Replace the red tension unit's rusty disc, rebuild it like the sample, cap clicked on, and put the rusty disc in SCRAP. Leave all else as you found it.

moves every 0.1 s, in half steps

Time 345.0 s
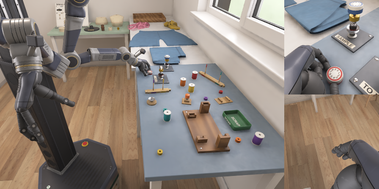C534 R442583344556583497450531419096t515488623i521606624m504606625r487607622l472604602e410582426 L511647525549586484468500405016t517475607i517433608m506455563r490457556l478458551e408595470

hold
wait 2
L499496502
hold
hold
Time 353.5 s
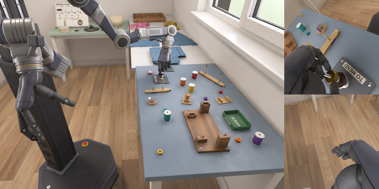C534 R442583344556583497450531419096t515488623i521606624m504606625r487607622l472604602e410582426 L529632505500600500529500596014t517474607i517433608m506457574r490460566l479461559e469581504

hold
hold
hold
hold
L496500498
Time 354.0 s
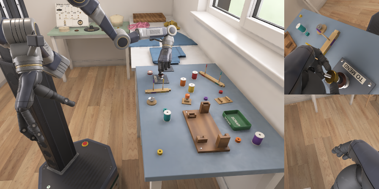C534 R442583344556583497450531419096t515488623i521606624m504606625r487607622l472604602e410582426 L529632505500600500529500596014t517474607i517433608m506457574r490460566l479461559e469581504

hold
L496500498
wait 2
L498498499500496500500i501505500
L498498499500486500500
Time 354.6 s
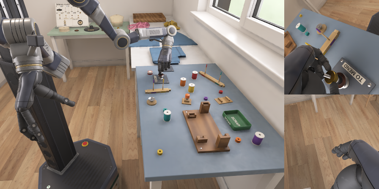C534 R442583344556583497450531419096t515488623i521606624m504606625r487607622l472604602e410582426 L528633505500600500528500596014t517474607i518434608m506457574r490460566l479461559e469582504

L498498499500448500500i500505500
L498498499500410500500t500497499i500502499
L497498501500394500500t501492497i501505497m500500497r500499498l500499498
L497498501501392498500t501488495i501509495r500500497l501500497
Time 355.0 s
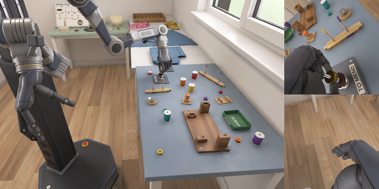C534 R442583344556583497450531419096t515488623i521606624m504606625r487607622l472604602e410582426 L529633505500600500471500596011t517473606i518436608m506457574r490460565l478461559e458590498

L496498500501392498500t502488495i502510494m500500497r500500497l501499497
L496498500500390500500t501487495i502512494m500500497r500500497l501499498
L496498498500390500500m500500497r500500497l500500498
L495498497502392501500m500500497r500500497l500500498
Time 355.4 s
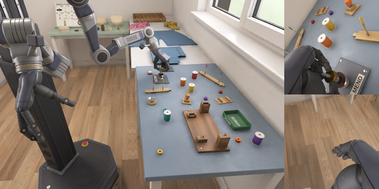C534 R442583344556583497450531419096t515488623i521606624m504606625r487607622l472604602e410582426 L528633506499600500410500543010t517471606i518436608m506457569r490460561l479460555e440597486

L495498497500402500500t502488495m500500497r500500497l500500498
L495498497501410498500
L495498497503412499500m500500497r500499497l500499498
L495498497502414501500
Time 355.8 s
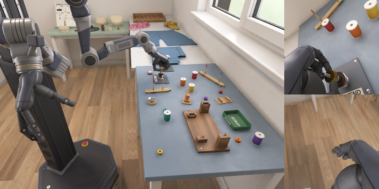C534 R442583344556583497450531419096t515488623i521606624m504606625r487607622l472604602e410582426 L528632506500600500404500473010t518471607i517435608m506457566r490460558l479460553e429598482

L496498495502412501500
L496498495502408501500m500499498r499499499l500499499
L496498495500404500500
L496498495500398500500e575492503
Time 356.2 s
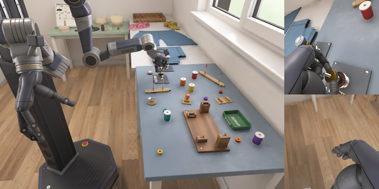C534 R442583344556583497450531419096t515488623i521606624m504606625r487607622l472604602e410582426 L528632506500600499444499417010t518471607i517435608m506456563r490459557l478458551e435598482

L496498495501392503500t500489495m500499499r500498499
L497498496501390503500
L497496496502390501500
L497496496500392500500
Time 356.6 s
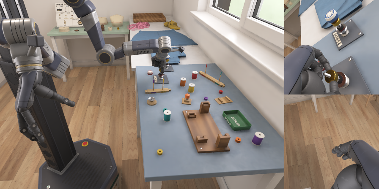C534 R442583344556583497450531419096t515488623i521606624m504606625r487607622l472604602e410582426 L527632505500600500523500403011t518471607i517436608m506455562r490457556l478458551e456593480

L497496496500394500500
L497496496500428500500
hold
L496496498500496500500
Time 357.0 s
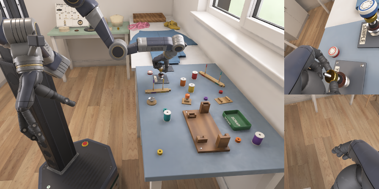C534 R442583344556583497450531419096t515488623i521606624m504606625r487607622l472604602e410582426 L528632505500600500569500427011t518471607i517436608m506455562r490457556l478458551e469586477

hold
hold
L496496498501504498500t499490496i502511495
L496496498501514498500t500496498i501505498
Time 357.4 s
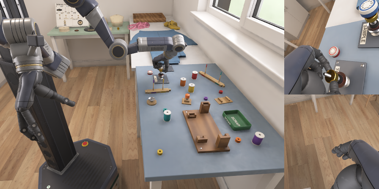C534 R442583344556583497450531419096t515488623i521606624m504606625r487607622l472604602e410582426 L527632505499600500569500427011t518471607i517436608m506455562r490457556l478458551e469586477

L496496500499550497500t500501500i500499500
L497498501499590497500t500502500i500498500
L497498501501608498500t499503500i499497500
L497498501500612500500i500498500
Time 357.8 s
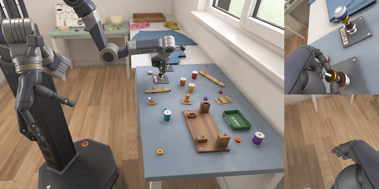C534 R441583344556583497450531419096t515488623i521606624m504606625r487607622l472604602e410582426 L527632505500600499519500402014t518473607i517433609m506455562r490457556l478458551e455593480

L500498500500612500500
L500498500501610498500m500501502r500501502l500501501
L500500500501606498500m500501504r500502502l500502502
L500498500501600498500i500500499r500501502
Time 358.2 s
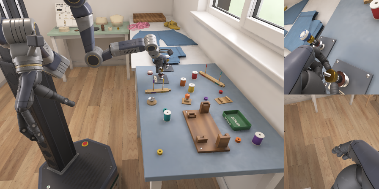C534 R442583344556583497450531419096t515488623i521606624m504606625r487607622l472604602e410582426 L527632505499600500441499420016t518475607i517432609m506456564r490458557l478459552e435598482

L500498500499594497500r500500502l501500502
L499498502498590499500
L499498502500590500500r500500501
L500500500501590498500
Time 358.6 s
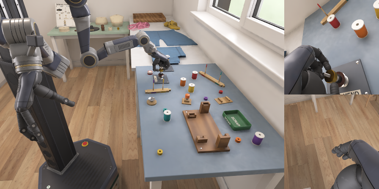C534 R441583344556583497450531419096t515488623i521606624m504606625r487607622l472604602e410582426 L528632506499600500403499477016t518475607i517432608m506456566r490458559l479459554e430598482

L500500500501588498500
L501498498500594500500t500499500m500500502r500500501l500501501
L499498497500606500500
L499498497498610499500l500500501
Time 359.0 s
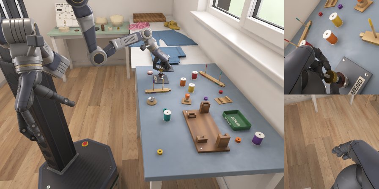C534 R442583344556583497450531419096t515488623i521606624m504606625r487607622l472604602e410582426 L528632506499600501412499547015t518474607i517432608m506456568r490458560l478460555e441597486

L499498497498610499500e582472560
L499498497501610498500
L499498497501610498500
L497496496500610500500
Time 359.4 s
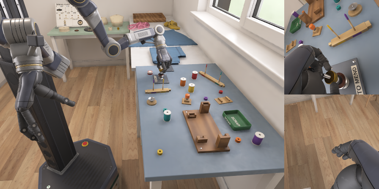C534 R442583344556583497450531419096t515488623i521606624m504606625r487607622l472604602e410582426 L529633505500600500476500597015t518474607i517432608m506456568r490458560l478460555e458590499

L497496496500606500500
L496498498500572500500
L496498498500528500500
L496498498
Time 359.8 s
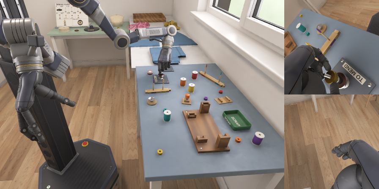C534 R442583344556583497450531419096t515488623i521606624m504606625r487607622l472604602e410582426 L528632505500600500529500596015t518474607i517432608m506456568r490458560l478460555e469582505

Lt500499499
Lt499500499i500503500m500501506r500502506l501501504
L498500499500496500500i500505500
L498500499500490500500r500501504
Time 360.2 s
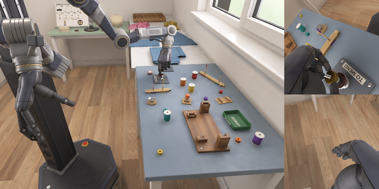C534 R442583344556583497450531419096t515488623i521606624m504606625r487607622l472604602e410582426 L528632505500600500528500596014t517474606i517435608m506457573r490460565l479461558e469582505

L498498499500458500500i501505500
L498498499501418498500t500497500i500503499
L497498501500396500500t501492498i501506497m500500498r500500498l500500498
L496498503500390500500t502488496i502509495m500500497r500500497
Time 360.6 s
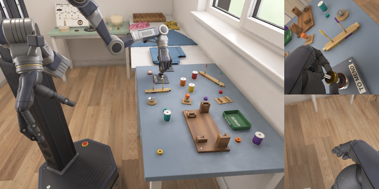C534 R442583344556583497450531419096t515488623i521606624m504606625r487607622l472604602e410582426 L529632505500600500476500597011t517473606i518437608m506457574r490460565l479461559e459590499

L497498501500390500500i502510494m500500497r500500497l501500497
L496498500500390500500t502487495i502512494m500500497r500500497
L494498499500392500500m500500497r500500497l501499498
L495498497502392501500t501488495m500500497r500500497l500500498
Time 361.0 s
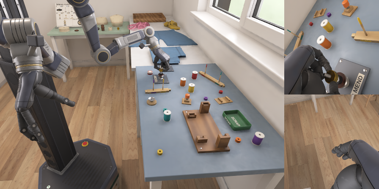C534 R442583344556583497450531419096t515488623i521606624m504606625r487607622l472604602e410582426 L528632506499600500412500547010t517472607i518436608m506457569r490460562l479460556e441597487

L495498497502398501500m500500497r500500497l500500498
L495498497501408498500
L495498497501412498500m500500497r500499497l500499498
L495498497502414501500
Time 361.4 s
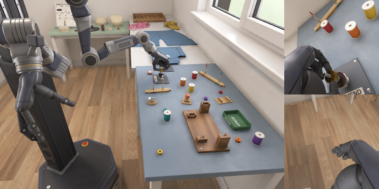C534 R442583344556583497450531419096t515488623i521606624m504606625r487607622l472604602e410582426 L528632506500600499403500476010t517471607i517436608m506457566r491460558l479460553e429598482

L496498495502414501500
L496498495502408501500m500499498r499499499l500499499
L496498495500404500500
L496498495500400500500
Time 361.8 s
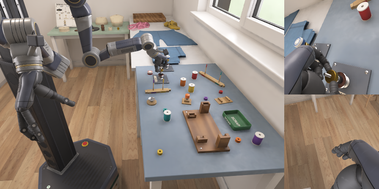C534 R442583344556583497450531419096t515488623i521606624m504606625r487607622l472604602e410582426 L528632506500600499441500419010t518471607i517436608m506456563r490459557l478459552e434598482

L496498495501394503500m500499499r500498499
L496498495501390503500
L497498496502390501500e603468488
L497498496500392500500
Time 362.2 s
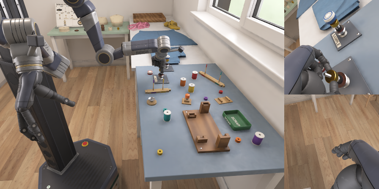C534 R442583344556583497450531419096t515488623i521606624m504606625r487607622l472604602e410582426 L527632505500600500519500402011t518471607i517436608m506455562r490457556l478459551e454593480

L497498496500392500500
L497496496500420500500
L497496496500464500500
hold
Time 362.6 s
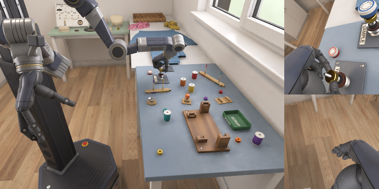C534 R442583344556583497450531419096t515488623i521606624m504606625r487607622l472604602e410582426 L528632505500600500569500427011t518471607i517436608m506455562r490457556l478459551e469586477

hold
Lt500489495
L496498498500504500500t500495498i501506497
L496498498500512500500t499500500i500500501
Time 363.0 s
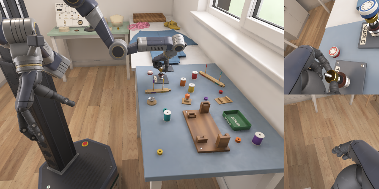C534 R442583344556583497450531419096t515488623i521606624m504606625r487607622l472604602e410582426 L527632505499600500569500427011t518471607i517436608m506455562r490457556l478459551e469586477

L497498501501550498500t500502500i500498500
L497498501499590497500t499503500i499497500
L497498501498608499500t500503500i500498499
L497498501500612500500
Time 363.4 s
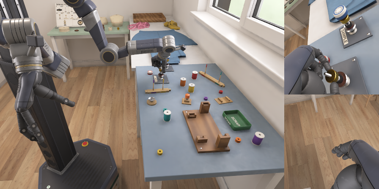C534 R441583344556583497450531419096t515488623i521606624m504606625r487607622l472604602e410582426 L527632505500600499519499402015t518474607i517433609m506455562r490457556l478459551e455593480

L499500502501610498500t500500499i500499500m500501502r500501501l500501501
L500500500501610498500i500499500m500501506r500501502l500501504
L500498500501606498500t499499500m500501507r500503503
L500498500501602498500m500500506r500501505
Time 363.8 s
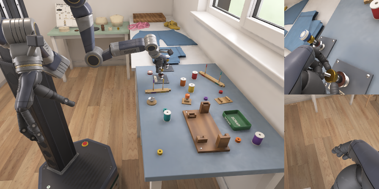C534 R442583344556583497450531419096t515488623i521606624m504606625r487607622l472604602e410582426 L527632505499600500441499419015t518474606i517432608m506456568r490459558l478460554e435598482

L500498500501596498500m500500504l500500502
L499498502499590497500i500501499m500500503r500501503
L500498500498588499500r500500502l500500502
L500498500500588500500m500500502r500500502
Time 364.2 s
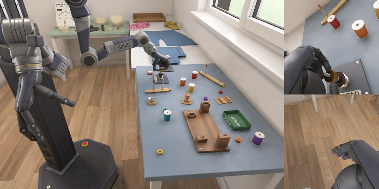C534 R441583344556583497450531419096t515488623i521606624m504606625r487607622l472604602e410582426 L528632506499600500403499477015t517474607i517432608m506456572r490460563l478460557e429598482

L500500500500588500500m500500501r500500502l501500501
L501500498500596500500
L501498498501606498500r500500501l501501501
L501496498499610497500
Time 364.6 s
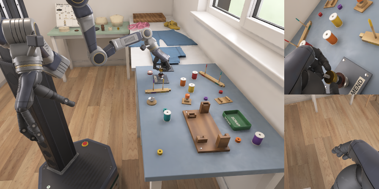C534 R442583344556583497450531419096t515488623i521606624m504606625r487607622l472604602e410582426 L528632505499600501412499547014t517474607i517432607m506457573r490460565l479460558e441597487

L499498497498610499500e582472560
L499498497500610500500
L498498499500610500500
L497498496500610500500t500499499
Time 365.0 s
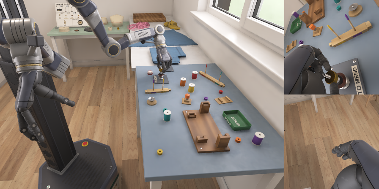C534 R442583344556583497450531419096t515488623i521606624m504606625r487607622l472604602e410582426 L529632505500600500476500597015t517474607i517432607m506457573r490460565l479461559e459589499

L497498496500606500500
L496496498500572500500
L496496498500528500500
hold
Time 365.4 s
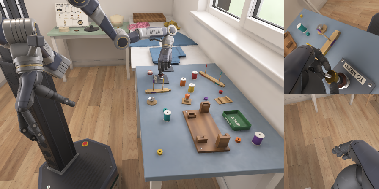C534 R442583344556583497450531419096t515488623i521606624m504606625r487607622l472604602e410582426 L529632505500600500529500596014t517474606i517432607m506457573r490460565l479461559e469581505

hold
L496500498500496500500i500502500m500500501r500500501l500500501
L498500499500484500500i501505500
L498500499501448498500
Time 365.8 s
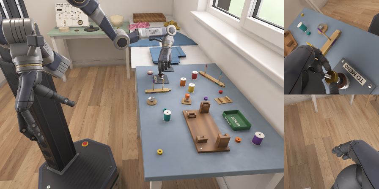C534 R442583344556583497450531419096t515488623i521606624m504606625r487607622l472604602e410582426 L528632505500600500524500597013t517474606i517434608m506457574r490460566l479461559e468582505

L498498499501412498500i500505500
L496498500500394500500t500497499i500501499
L495498502500390500500t501493498i501505497m500500498r500499498l500500498
L497498501500390500500t502488496i502509495m500500497r500500497
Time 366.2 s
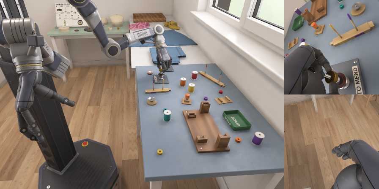C534 R441583344556583497450531419096t515488623i521606624m504606625r487607622l472604602e410582426 L529632505500600500452500588011t516472606i518436608m506457573r490460565l479461559e453593496

L496498500500390500500i502511495m500500497r500500497l501500497
L496498500502390501500t502488496i502512495m500500497r500500497
L495498497502392501500m500500497r500500497l501499498
L495498497501400498500i502512494m500500497r500500497l500500498
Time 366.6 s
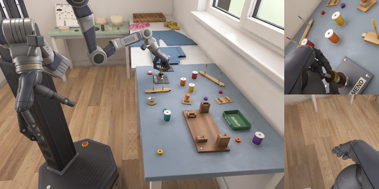C534 R442583344556583497450531419096t515488623i521606624m504606625r487607622l472604602e410582426 L528632506499600500403499524010t517471607i518436608m506456569r490460561l479460556e436598485

L495498497501408498500m500500497r500500497l500500498
L495498497503412499500
L496498495503412499500t501489495m500500497r500499497l500499498
L496498495500412500500
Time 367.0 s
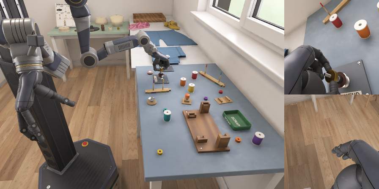C534 R442583344556583497450531419096t515488623i521606624m504606625r487607622l472604602e410582426 L528632506500600500409500457010t517471606i517435608m506456566r491460558l479460553e429599482

L496498495500408500500
L496498495502402501500m500499498r499499499l500499498
L497498496502396501500
L497498496502392501500
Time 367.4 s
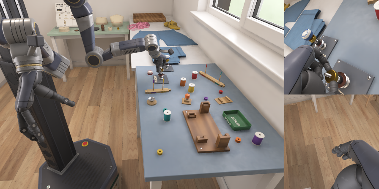C534 R442583344556583497450531419096t515488623i521606624m504606625r487607622l472604602e410582426 L528632506500600499461499408010t518471606i517435608m506456563r490458556l478458551e440598482

L497498496500392500500r500498499
L497498496500392500500e603464488
L497498496500390500500
L497498496500394500500
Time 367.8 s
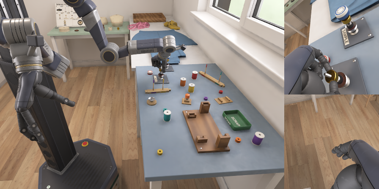C534 R442583344556583497450531419096t515488623i521606624m504606625r487607622l472604602e410582426 L527632505501600500542500409011t518471606i517436608m506455563r490457556l478458551e461590479

L497496496499428502500
L497496496499472502500
hold
hold
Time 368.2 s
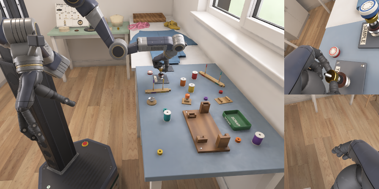C534 R442583344556583497450531419096t515488623i521606624m504606625r487607622l472604602e410582426 L527632505499600500569500428011t518471606i518436608m506455563r490457556l478458551e469586478

L496496498501504498500t500491496i502511495
L498498499501512498500t500496498i501505498
L497498501501550498500t500501500i500499500
L497498501499590497500t500502500i500498500
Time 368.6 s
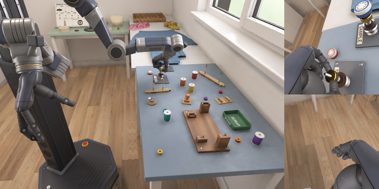C534 R442583344556583497450531419096t515488623i521606624m504606625r487607622l472604602e410582426 L527632505500600500556500417011t518471606i517435608m506455563r490457556l478458551e465588478

L497498501500608500500t499503501i499497500
L499498502500610500500t499502500i500499500
L499498502500610500500
L500500500501610498500i500499500m500501503r500501502l500501501
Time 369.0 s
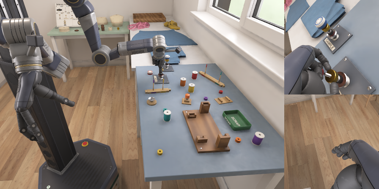C534 R441583344556583497450531419096t515488623i521606624m504606625r487607622l472604602e410582426 L527632506499600499477499403015t518474607i517433608m506455563r490457556l478458551e444596482

L500500500501606498500m500501505
L500498500500600500500l500501501
L499498502500594500500m500500504r500500503l500500501
L499498502499590497500l500500502
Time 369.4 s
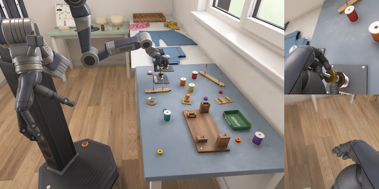C534 R441583344556583497450531419096t515488623i521606624m504606625r487607622l472604602e410582426 L528632505499600500416499446015t517474606i517432608m506457568r490458558l478459552e430598482

L500498500499588497500m500500502
L500500500500588500500i500501500r500501502
L500500500500590500500l501500502
L501498498500596500500
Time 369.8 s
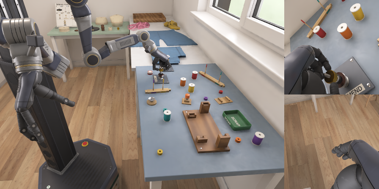C534 R442583344556583497450531419096t515488623i521606624m504606625r487607622l472604602e410582426 L528632506499600500400499510015t517474606i517432608m506457570r490458561l478459554e433598483

L501498498500604500500
L499498497499610497500l500501501
L499498497499612497500e580474559
L499498497500610500500
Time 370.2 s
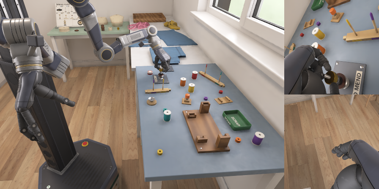C534 R442583344556583497450531419096t515488623i521606624m504606625r487607622l472604602e410582426 L529632505500600500439500579015t518475607i517433608m506457570r490459562l478460556e450594493

L498498499500610500500
L497498496500610500500t500499500
L497498496500606500500
L496498498500572500500
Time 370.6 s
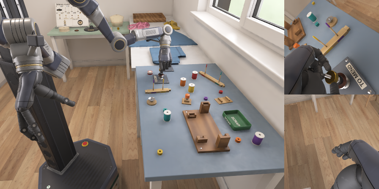C534 R442583344556583497450531419096t515488623i521606624m504606625r487607622l472604602e410582426 L529632505500600500517500599015t518474607i517433608m506457570r490459562l478460556e467583504

L496498500500528500500
L496498498t499499499
hold
Li500503499m500500504r500501505l501500504
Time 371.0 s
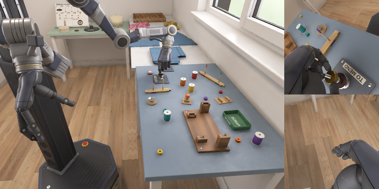C534 R441583344556583497450531419096t515488623i521606624m504606625r487607622l472604602e410582426 L528632505500600500529500596014t517474606i517433608m506457570r490459562l478460556e469581505

L498498499500496500500i501506499
L498498499500490500500
L496498498501456498500t500499500i500501500
L498498499501416498500t501494499i501504498m500500499r500500498l500500499
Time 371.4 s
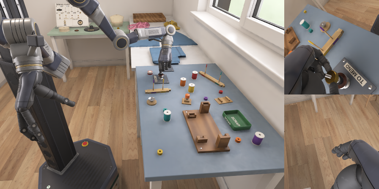C534 R442583344556583497450531419096t515488623i521606624m504606625r487607622l472604602e410582426 L529632505500600500514500599012t517474606i518436608m506457574r490460566l479461560e466584504

L497498501500396500500t501489497i501508496m500500497r500500497l500500497
L497498501500392500500t502488495i502510495r500500497
L496498500500390500500m500500497r500500497l501500497
L496498500500390500500t502487495i502511495m500500497r500500497
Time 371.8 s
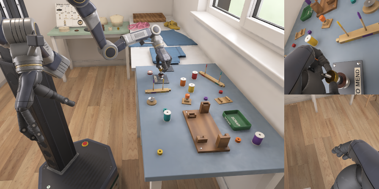C534 R442583344556583497450531419096t515488623i521606624m504606625r487607622l472604602e410582426 L529632506500600500438500578011t517472606i518436608m506457570r490460563l479460557e450594493

L495498497500392500500m500500497r500500497l501499498
L495498497503392499500m500500497r500500497l500500498
L495498497503398499500
L495498497500406500500m500500497r500499497l500500498
